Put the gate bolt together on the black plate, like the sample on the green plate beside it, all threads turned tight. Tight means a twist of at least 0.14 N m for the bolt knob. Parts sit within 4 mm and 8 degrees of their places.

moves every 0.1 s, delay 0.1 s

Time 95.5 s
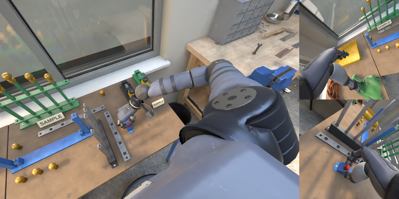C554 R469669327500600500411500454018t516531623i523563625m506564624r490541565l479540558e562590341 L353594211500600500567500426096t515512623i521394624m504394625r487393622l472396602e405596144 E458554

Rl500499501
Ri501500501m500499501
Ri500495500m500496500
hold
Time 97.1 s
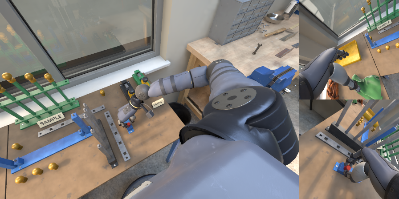C554 R469669327500600500411500454010t515532624i524556626m507557625r490540563l479539557e562589341 L353594211500600500567500426096t515512623i521394624m504394625r487393622l472396602e405596144 E458554

R500481501r500500497l500500498
R501474502500501500500m499491496r500500497l500501498
R505470511500505500500
R510470522500510500500t501511497i499493497m500495497r499501497l500501498
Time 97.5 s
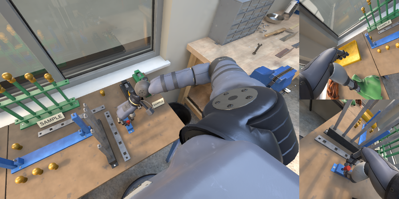C554 R469661328500600500411500454010t515530624i523555625m506555625r491540559l479539554e564586342 L353594211500600500567500426096t515512623i521394624m504394625r487393622l472396602e405596144 E458554

R517478533500515500500i499493498l500501498
R523489539499517500500t502513497m500494497
R523498540499516500500t502514496i498492497m499493497r500501499l500501499
R520503536500515500500t502515495i498491496m499492496r500502499
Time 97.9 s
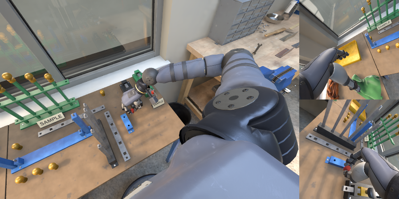C554 R477652341500600500404500473010t515530624i524555626m506556625r490541557l478541552e573578341 L353594211500600500567500426096t515512623i521394624m504394625r487393622l472396602e405596144 E458554

R514505526501511500500
R508504516501507500500t502515496
R504502508i498492497
hold
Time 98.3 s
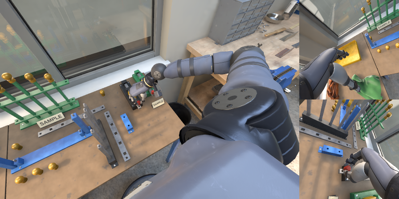C554 R483653353500600500400500490009t515531624i524554625m506555625r490543556l478542551e578575339 L353593211500600500567500426096t515512623i521394624m504394625r487393622l472396602e405596144 E458554

hold
hold
hold
R499503500
R498507500
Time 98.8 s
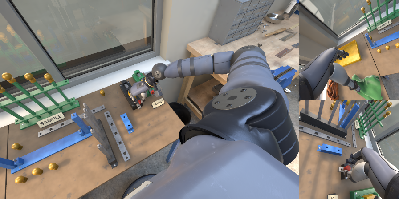C554 R483654354500600500400500491009t515531624i524554625m506555625r490543556l478542551e578575339 L353594211500600500567500426096t515512623i521394624m504394625r487393622l472396602e405596144 E458554

R499509500
R500509500e496501502
R500510500
R499510500
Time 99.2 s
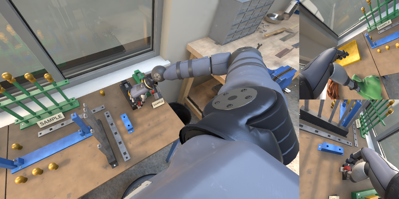C554 R483658354500600500400500491009t515531624i524554625m506555625r490543556l478542551e577576340 L353594211500600500567500426096t515512623i521394624m504394625r487393622l472396602e405596144 E458554

R499510499
R500509500
hold
R500501500
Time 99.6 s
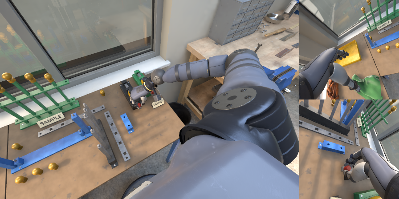C554 R483662354500600500400500491009t515531624i524554625m506555625r490543556l478542551e575578340 L353594211500600500567500426096t515512623i521394624m504394625r487393622l472396602e405596144 E458554

hold
R500501500
Rt501511497i498494498m500494497
Rt500504499i499498499m500498499
Rt500499500i500501500m500501500
Rt500498500i500502500m500502500
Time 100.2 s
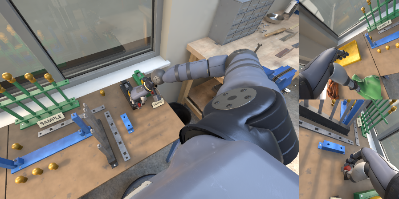C554 R483662354500600500400500491010t515531624i524555625m506556625r490543556l478542551e575578340 L353594211500600500567500426096t515512623i521394624m504394625r487393622l472396602e405596144 E458554

Rt500497500i500503500m500503500
Rt500496500i500504500m500504500
Rt500489500i500516500m500515500r500498504l501498502
Rt500493500i500514500m500513500r500499504l501498505
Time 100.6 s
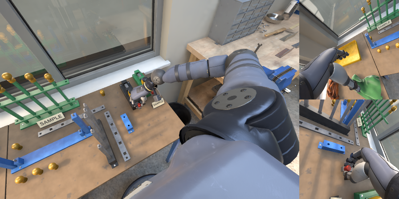C554 R483662354500600500400500491017t515527624i524558625m506559625r490543556l478542551e575578340 L353594211500600500567500426096t515512623i521394624m504394625r487393622l472396602e405596144 E458554

Rt500497500r500498507l500499504
Rl500499503
Rr500500503l500500502
Rr500500502
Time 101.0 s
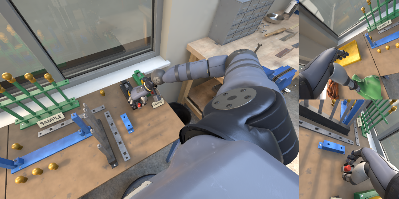C554 R483662354500600500400500491036t515521624i524572625m506572625r490540563l478540556e575578340 L353594211500600500567500426096t515512623i521394624m504394625r487393622l472396602e405596144 E458554

R500499500r500500502l501500502
R500496500r500500502
R500491500r500500502l500500502
R500486500
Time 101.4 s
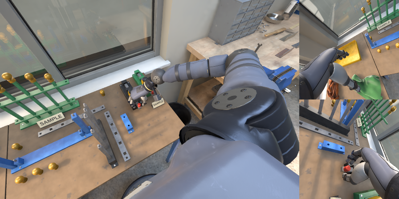C554 R483661354500600500400500491036t515521624i524572625m506572625r490541565l479539558e575578340 L353593211500600500567500426096t515512623i521394624m504394625r487393622l472396602e405596144 E458554

R501481501l500500501
R505473503
R509467505
R513467507
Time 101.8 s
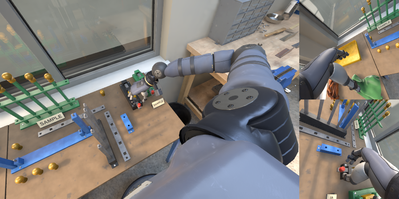C554 R484651354500600501400500491036t515521624i524572625m506572625r490540566l478539559e578574340 L353594211500600500567500426096t515512623i521394624m504394625r487393622l472396602e405596144 E458554

R514472508
R511481507
R507488504
hold
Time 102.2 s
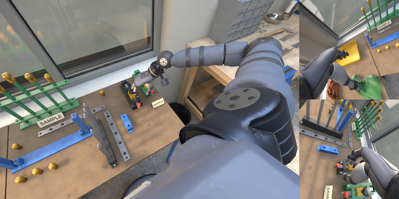C554 R489640357500600501400500491036t515521624i524572625m506572625r490540566l478539559e583567338 L353593211500600500567500426096t515512623i521394624m504394625r487393622l472396602e405596144 E458554

hold
R500500500
hold
hold
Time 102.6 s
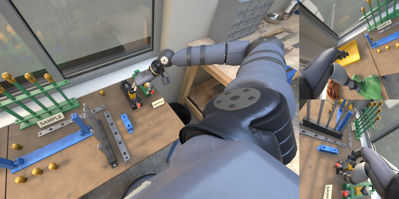C554 R490639358500600500400500491036t515521624i524572625m506572625r490540566l478539559e584566337 L353594211500600500567500426096t515512623i521394624m504394625r487393622l472396602e405596144 E458554

hold
hold
hold
hold
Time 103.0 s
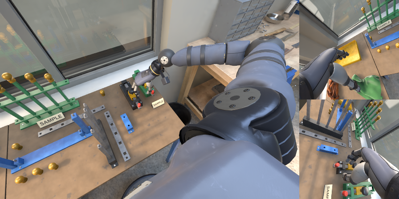C554 R490639358500600500400500491036t515521624i524572625m506572625r490540566l478539559e584566337 L353594211500600500567500426096t515512623i521394624m504394625r487393622l472396602e405596144 E458554

hold
hold
hold
hold
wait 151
done
